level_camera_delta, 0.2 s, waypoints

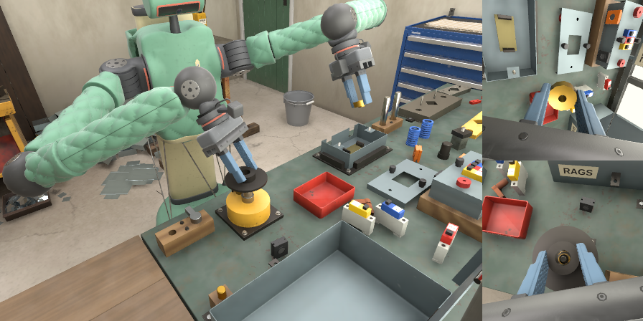R -14 404 587, 45 84 -28, -52 0 -85, 40. L 290 339 785, 25 86 -45, 38 -51 -77, 35. Base. Camera 539, -3 54 84, 100 6 0

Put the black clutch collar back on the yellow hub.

R502511504500500500460 L500500500500500500490 B500500500
